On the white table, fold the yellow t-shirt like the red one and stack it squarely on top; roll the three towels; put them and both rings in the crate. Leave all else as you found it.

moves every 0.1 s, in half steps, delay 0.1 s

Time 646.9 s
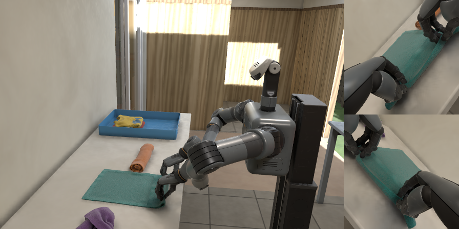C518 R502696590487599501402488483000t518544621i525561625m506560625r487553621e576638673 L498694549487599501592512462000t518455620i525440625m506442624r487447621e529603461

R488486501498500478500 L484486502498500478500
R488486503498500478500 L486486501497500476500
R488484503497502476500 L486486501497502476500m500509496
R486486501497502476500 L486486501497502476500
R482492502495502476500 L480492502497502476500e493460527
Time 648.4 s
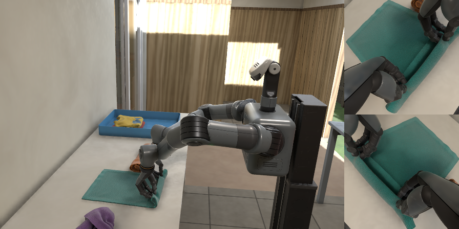C518 R490693592553585492416551485000t518542621i525559624m506559625r487552621e554628662 L484692551553585492576449461000t518455621i525441625m506442624r487447621e521589481

R484510504496500478500i498481492 L482512504496502478500i498520492
R482506504500500496500t502519491i499485494m500491496r500502500 L482508504500500496500t502484493i499515495m500506498r500498500e494512517
R482504502504500516500t500504498i500495498m500497498r499506500 L482504502502500516500t500499500i500506498m500501500r499494500e502486502
R488500501505500524500t499491501i500503500m500503499r499508500 L488500501502500522500t499512503i500498500m500495501r499492500e506478495
R494500503502502520500t499491502i500502500m500502499 L494498501504500518500i500499500m500497501r500495500
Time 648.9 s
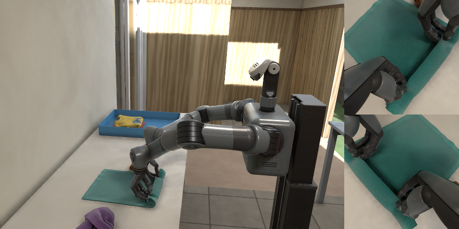C518 R486695592556582492418555485002t518541622i525559624m506559625r487556621e549629657 L479694552556582491574445461000t518456621i525440625m506442624r487444621e519594485

R494500503501502514500t499486502i501507501m500506500r499508500 L494500501504500516500t499517502i501494500m500492501r499493500
R492502501501500512500t500493502i500504501m500503501r500504500 L490500501501500512500t499506501i500498500m500498500r500498500
R492502501503500510500t500493500i501506500m500506500r499506500 L492502501501500510500t500507500i501494500m500494500r499493500
R492502503503500510500t500499500i500502500m500502500r500502500 L494502503503500510500t500501500i500498500m500499500r500498500
R494500503504500518500t500497500i500503500m500504500r500504500 L494500501502500518500t500503500i500495500m500496500r500495500
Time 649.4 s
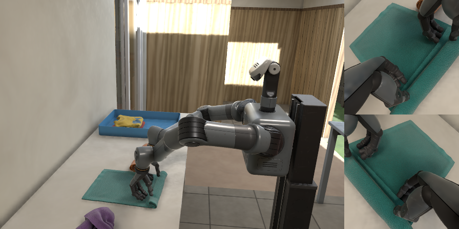C518 R483695593545589493411544486022t517527624i525566625m506566624r486565621e552630660 L477694552546589493580456459021t517472624i525435625m506435625r486435621e520591484

R496500500505500524500m500502500 L494500499503500526500t500501500i500498500m500499500r500498500
R496500500503500526500t500497500i500503500m500503500r500503500 L496500500505500528500t500503500i500497500m500496500r500496500
R496502500503500526500i500502500 L498500500505500526500t500502500i500499500m500498500r500499500
R496502500505500526500t500497500i500503500m500502500r500503500 L496502500505500524500t500503500i500497500m500497500r500497500
R496502500504500522500t500498500m500502500 L496504500504500522500e504514477
